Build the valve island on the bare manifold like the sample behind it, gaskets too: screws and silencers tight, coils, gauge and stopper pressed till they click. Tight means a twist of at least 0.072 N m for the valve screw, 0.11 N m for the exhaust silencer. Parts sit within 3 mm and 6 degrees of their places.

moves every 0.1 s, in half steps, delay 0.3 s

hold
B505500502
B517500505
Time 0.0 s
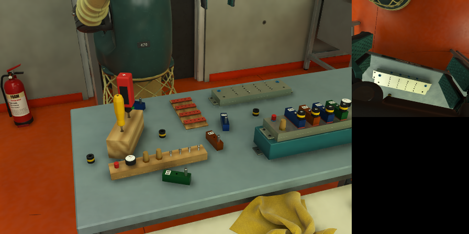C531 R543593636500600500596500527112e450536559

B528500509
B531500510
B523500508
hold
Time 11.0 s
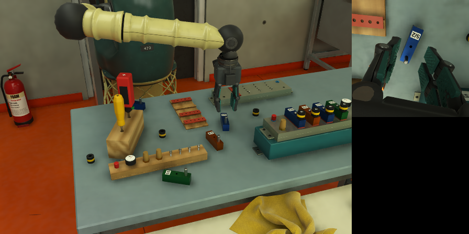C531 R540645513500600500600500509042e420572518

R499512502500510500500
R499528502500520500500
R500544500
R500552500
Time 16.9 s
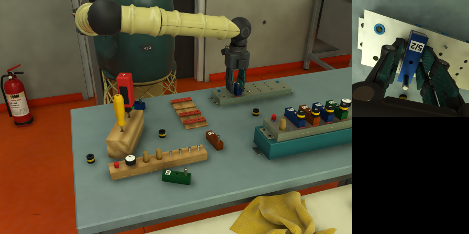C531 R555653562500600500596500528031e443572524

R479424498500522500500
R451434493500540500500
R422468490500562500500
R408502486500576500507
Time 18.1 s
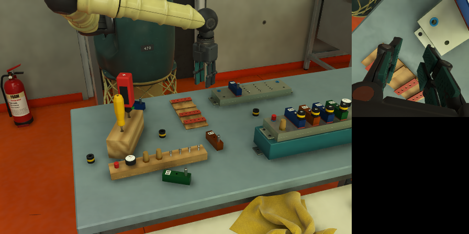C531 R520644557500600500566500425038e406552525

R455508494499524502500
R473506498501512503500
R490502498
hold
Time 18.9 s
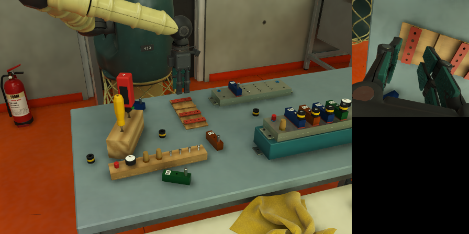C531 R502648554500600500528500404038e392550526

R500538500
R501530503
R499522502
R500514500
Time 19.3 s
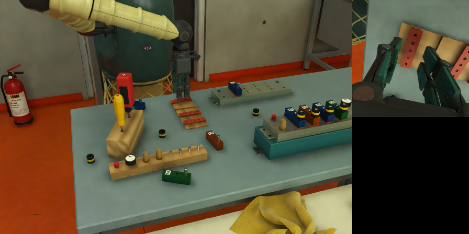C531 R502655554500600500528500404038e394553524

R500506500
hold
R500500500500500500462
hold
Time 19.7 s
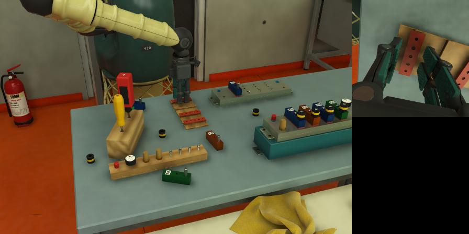C531 R502659554500600500528500404038e395555523

hold
hold
hold
hold
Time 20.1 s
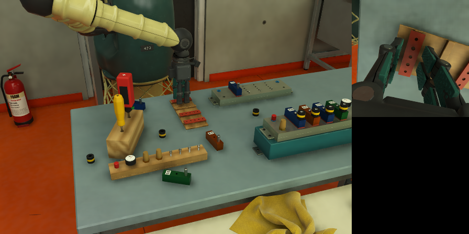C531 R502659554500600500528500404021e395555523

R507484503
R520466504500494500500
R543448507500480500500
R565442511500464500500
R583438514500450500500
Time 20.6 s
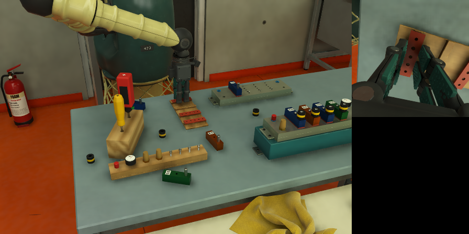C531 R503657555500600500529500404021e396553524

R591440516500442500500
R593444516501434498500
R595450515499430497500
R599456517499430497500
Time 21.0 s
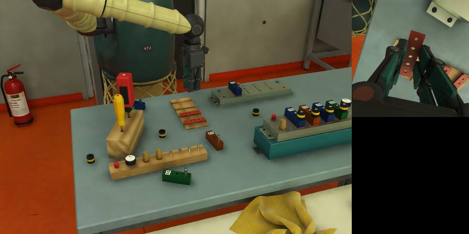C531 R517644557499600500556500417021e409550525

R603462518500428500500
R605474517500428500500
R605490517499432497500
R601514518499436497500
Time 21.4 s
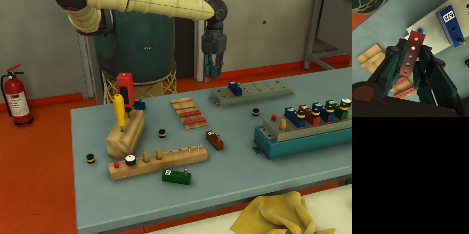C531 R538634561500600500590500456021e427553526

R591538516498442499500
R565558509498454499500
R537564504499466497500
R514554502499480497500
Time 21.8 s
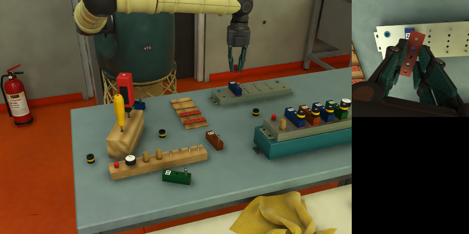C531 R560633565499600501600501505021e448562529

R504538500499490497500
R501520503
hold
R498500499500500500500
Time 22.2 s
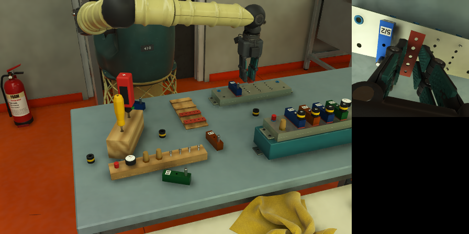C531 R567645566500600500596500526021e454569529

hold
hold
R498510499
R498522499
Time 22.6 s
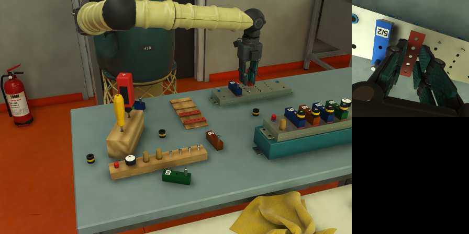C531 R568647566500600500596500527021e454570529

R498530499
R500532500
R500524500
R500516500
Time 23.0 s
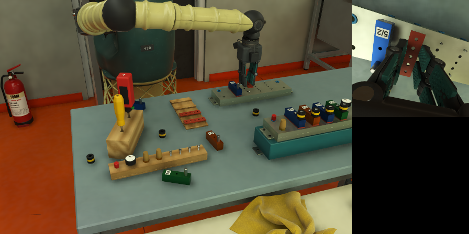C531 R567650566500600500596500527021e454572528

R500508500
R500506500
hold
hold
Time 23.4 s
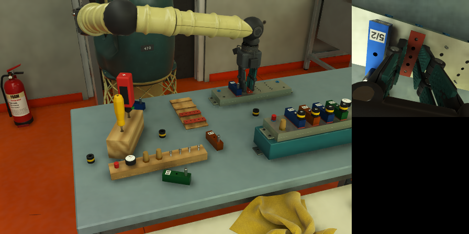C531 R567654565500600500596500527021e454574528

R499502502500500500510
R499502502500500500509
R500502500
hold
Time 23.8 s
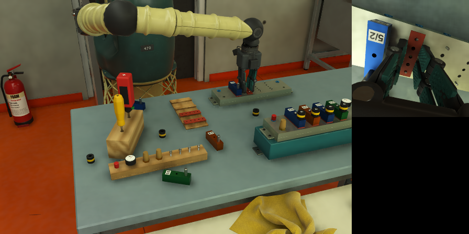C531 R567655565500600500596500527022e455574528

R500498500
R500484500
R500464500
R498436495
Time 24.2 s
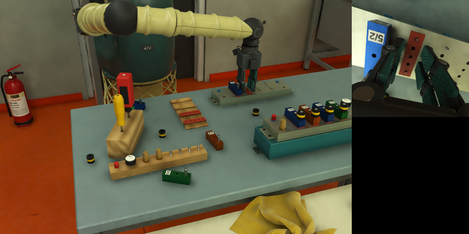C531 R567655566500600500596500527030e455574528

R492420484500498500512
R477430456
R463452427500498500500
R455476410502496501500
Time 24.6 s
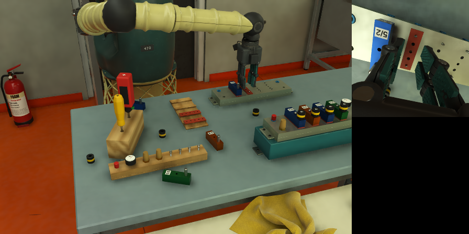C531 R567645565500600500596500527030e452568529

R453488405
R453496405499496502500
R453498405499496502500
R451502404500494500500
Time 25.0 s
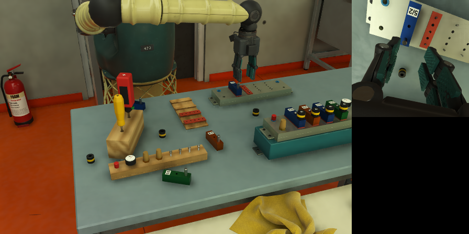C531 R559636549501600501595499530042e439567524

R451506404
R453506405498496499500
R454508406497494501500
R454510407499494502500
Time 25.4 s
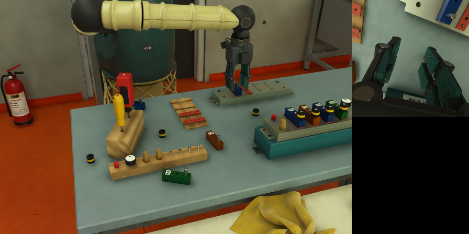C531 R549636528500600501594499533042e427570520

R452514407500496500500
R452518407498496499500
R456520413
R464522425499498502500
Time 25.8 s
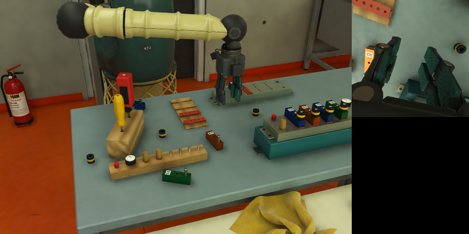C531 R539638508500600501593500537042e417574517

R471524438
R479522457498498499500
R487514473
R494506489
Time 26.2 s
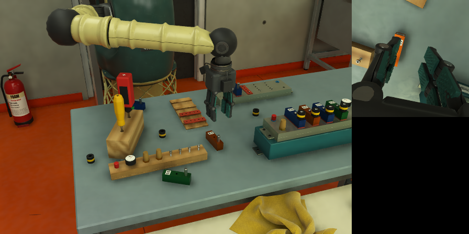C531 R530642490500600501592500539042e412578516

hold
hold
hold
hold
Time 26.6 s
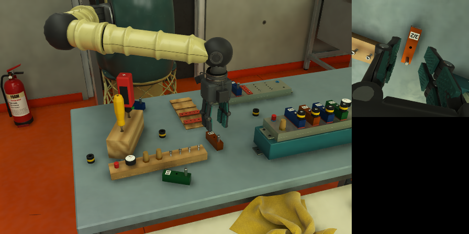C531 R527645485501600500592499539042e410579516

Re505480504
Re508452512
Re515438517
R501498503e518436520
Re519438521
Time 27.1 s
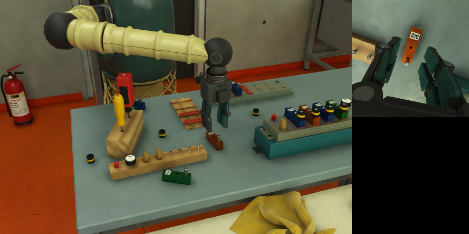C531 R527645484500600500592500539042e411574517

Re521438524
Re524440525
Re526442526
Re527444528
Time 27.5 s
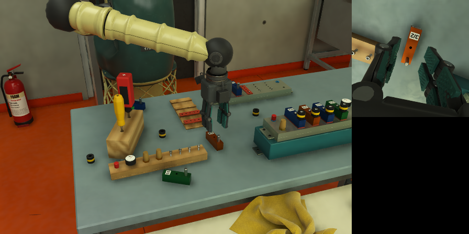C531 R527645485500600500592500539042e415561521

Re521460522
hold
R500498500
hold
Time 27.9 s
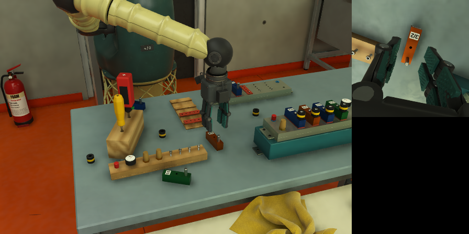C531 R527645485500600500592500539042e420550527

hold
hold
R502512501
R504528502
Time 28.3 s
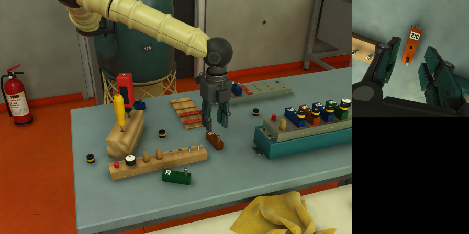C531 R527645485500600500592500539042e420550527

R504542502
R501550503
R499548502
R500538500
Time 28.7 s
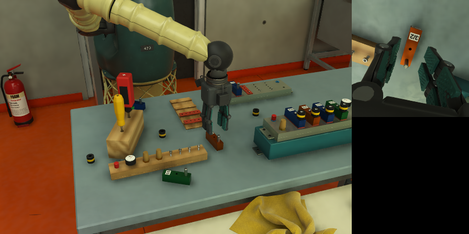C531 R528650485500600500592500539042e421552526

R500526500e507506499
R499518502
R499510502
R500508500
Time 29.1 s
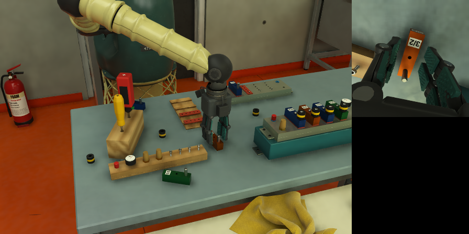C531 R528659485500600500592500539042e423556524

hold
hold
R499498502500500500460
R499498502500500500460
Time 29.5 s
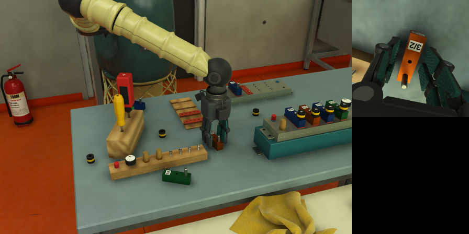C531 R528661485500600500592500539042e423557524

R500500500500500500460
hold
hold
hold
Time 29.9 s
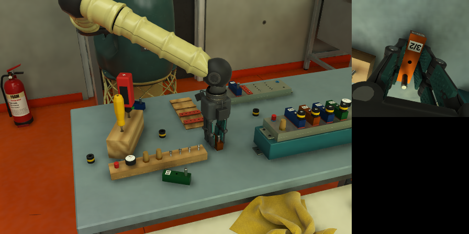C531 R528661485500600500592500539021e423557524

hold
R503488508
R509472519
R521458543500502500500
R534452566
R541452579499504502500
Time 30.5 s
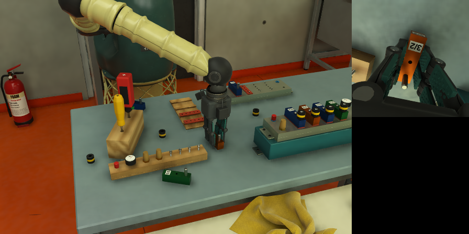C531 R528658487500600500592500539022e423555525

R543454585e529456529
R544456587502504501500e531456530
R543458589503504499500e531460530
R544460587501504498500
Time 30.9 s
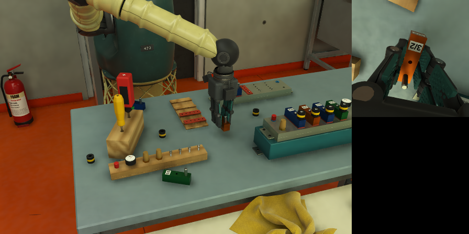C531 R536649502500600499593501537022e427546530

R546462588500504500500
R545464590500504500500
R544466592502504501500e538468535
R546470593502504501500e541468536
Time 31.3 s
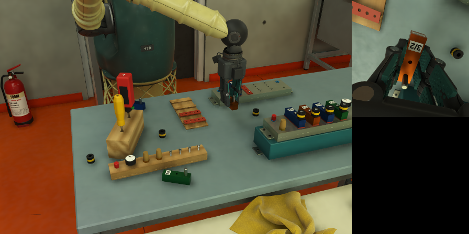C531 R546640521500600499594500534022e435538537

R546472593500504500500e543472537
R548480593501504498500e545476538
R546490593501504498500e548482537
R545506590502504501500e553490535
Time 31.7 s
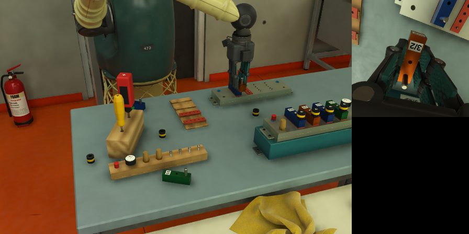C531 R555634541500600500595501531022e444531545

R541522584
R531540560500502500500
R519550538
R508544518501502498500
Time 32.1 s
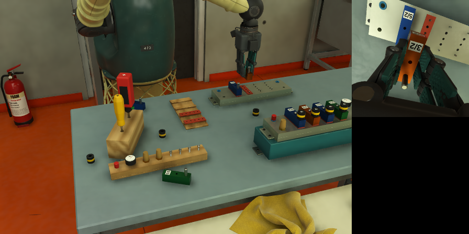C531 R565635561499600500596501529022e455529553

R501532507
R499516502e506504502
hold
hold
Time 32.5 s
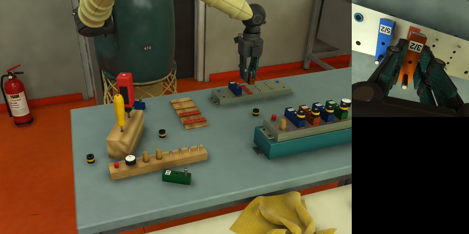C531 R568644566500600500596500527022e460532553

hold
hold
hold
hold
R498500499
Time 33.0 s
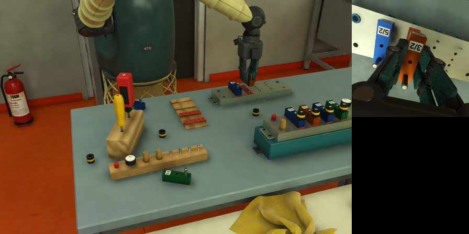C531 R568645566500600500596500527022e461532554

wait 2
R500498500
hold
R500504500
R499516502
R497526501500498500500
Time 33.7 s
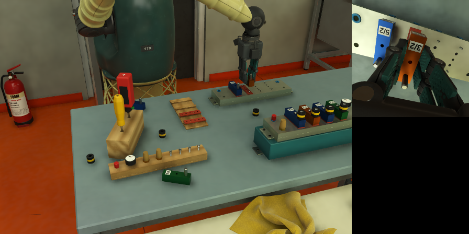C531 R567645566500600500596500527022e461532553

R497528501
R500524500
R502518501
R500512500
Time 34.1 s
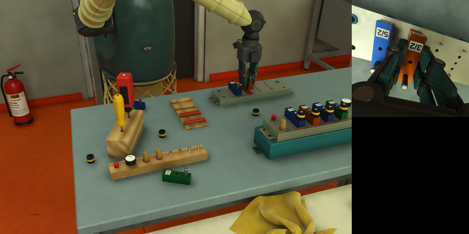C531 R567650566500600500596500528022e462534552

R500506500
R499502502
hold
hold
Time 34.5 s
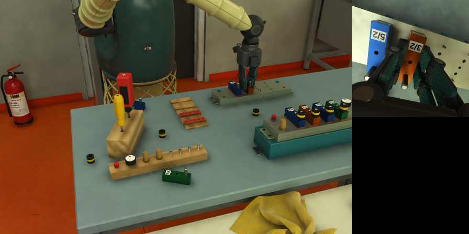C531 R567653566500600500596500528022e463536552

hold
R500502500500500500510
Re503496503
hold
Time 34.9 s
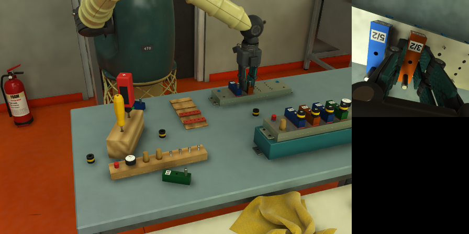C531 R567653566500600500596500528022e463536552

R500498500
R500496500
R500480500
R498462499500502500500
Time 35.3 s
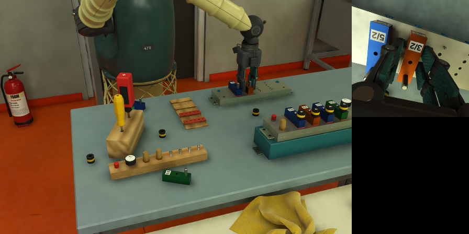C531 R567653566500600500596500528032e463535552

R490434494500508500500e472466510
R479418487500518500500e460454514
R453430472500536500500e442448511
R426456454500554500506e429446510
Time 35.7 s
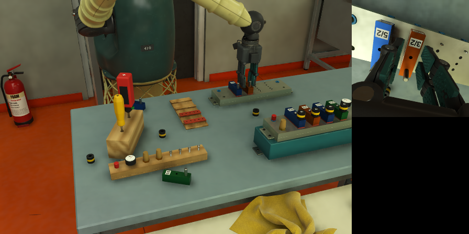C531 R566645565500600500597500526032e460531553

R411480442502566501500e429448510
R410496441502572501500e436454513
R411510442502576501500e446460517
R412520445499576502500e455464520
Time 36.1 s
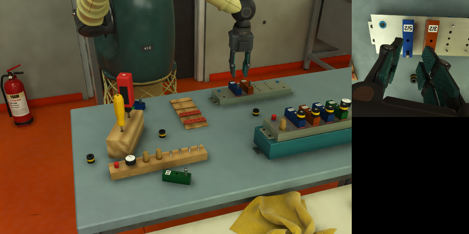C531 R552634557500600500599500489038e446520556

R412524445499576502500e463468522
R414528445500576500500e459482505
R414534445500572500500e454494490
R416536446501566503500
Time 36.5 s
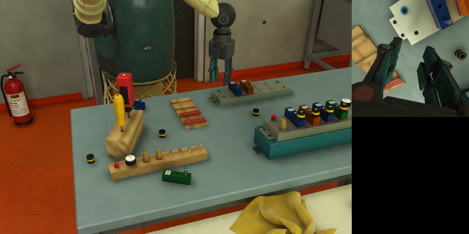C531 R533638544500600500578500437038e435512560

R428532453499552502500
R442526463499538502500
R457518474499524502500
R471512482500512500500
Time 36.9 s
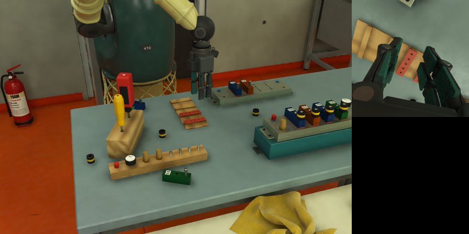C531 R516645533501600500539500408038e427511558

R486506492
Re504496506
hold
hold
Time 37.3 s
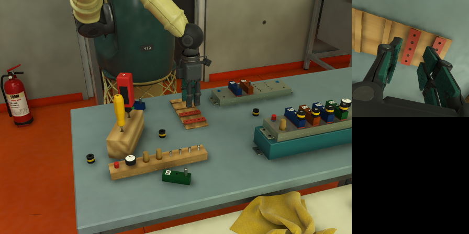C531 R509648528501600500528500404038e423511557

hold
hold
R500514500
R498530499
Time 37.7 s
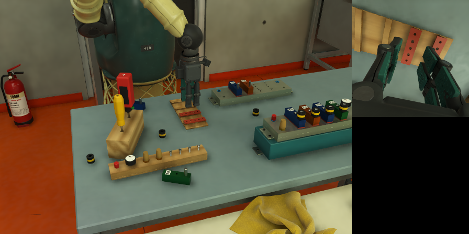C531 R509648529500600500528500404038e424510558

R498540499
R500540500
R501532503
R499522502
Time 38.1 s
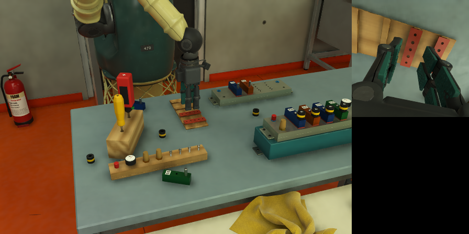C531 R509654528500600500529500404038e426512556

R498512499
R500506500
hold
R500500500
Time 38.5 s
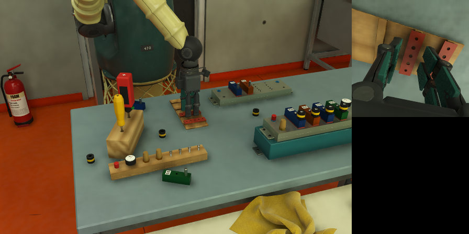C531 R509659528500600500529500404038e429515554

R500500500500502500462
hold
hold
R500500500
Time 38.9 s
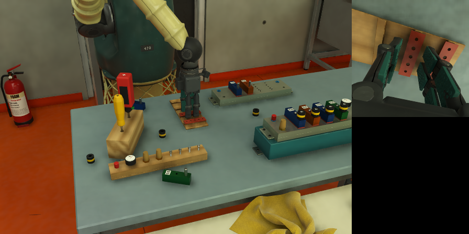C531 R509659528500600500528500404036e429515554

hold
hold
R508484506500498500500e504490510
R519468512500494500500
R540452523499484502500
